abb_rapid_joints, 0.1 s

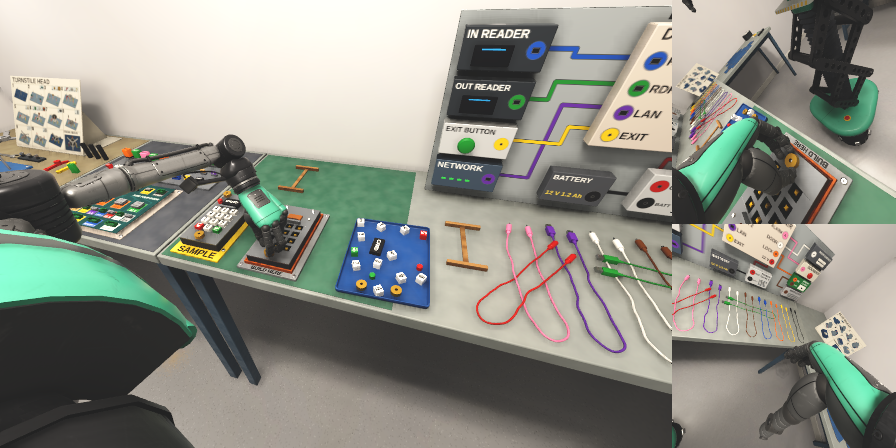R joints 118 106 -67 134 -89 103 -137, 289 -398 363, -1 1 -100, 94 -34 -1, 96, tips 15 -12 123, 21 106 124, 4 106 125, -13 107 122, -28 104 102. L joints 55 77 -61 77 120 -89 -105, 391 438 61, -1 0 -100, 17 98 0, 20, tips 15 -29 124, 26 -64 126, 5 -63 125, -10 -42 56, -22 -42 50. Torso joints 321. Base. Camera 96 47 505, 64 43 -64, 54 -84 -3
T_ROB_R: MoveAbsJ [118.1,106.2,-67.3,133.7,-88.9,103.0,-136.9], vmax, fine, tool0;
T_ROB_R: g_MoveTo 96.0;
T_ROB_R: Set_thumb [15.0,-12.0,123.1];
T_ROB_R: Set_index [21.1,105.7,124.2];
T_ROB_R: Set_middle [4.0,106.3,125.3];
T_ROB_R: Set_ring [-12.5,106.7,121.6];
T_ROB_R: Set_little [-28.1,104.4,102.2];
T_ROB_L: MoveAbsJ [55.1,77.3,-61.5,77.3,120.2,-89.2,-104.9], vmax, fine, tool0;
T_ROB_L: g_MoveTo 19.5;
T_ROB_L: Set_thumb [15.0,-28.9,124.1];
T_ROB_L: Set_index [25.8,-63.7,126.0];
T_ROB_L: Set_middle [4.7,-63.2,125.5];
T_ROB_L: Set_ring [-10.4,-42.1,55.9];
T_ROB_L: Set_little [-22.1,-41.9,50.5];
Set_torso [320.7];
Set_base [0.0,0.0,0.0];

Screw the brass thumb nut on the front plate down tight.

T_ROB_L: MoveAbsJ [48.3,88.9,-61.6,89.0,128.3,-66.4,-85.0], vmax, fine, tool0;
T_ROB_L: g_MoveTo 28.0;
T_ROB_L: Set_thumb [15.0,-24.9,124.0];
T_ROB_L: Set_index [24.3,-69.0,125.5];
T_ROB_L: Set_middle [5.2,-67.7,125.4];
T_ROB_L: Set_ring [-9.9,-40.0,60.5];
T_ROB_L: Set_little [-21.6,-40.3,55.1];
Set_base [0.0,-0.1,0.0];
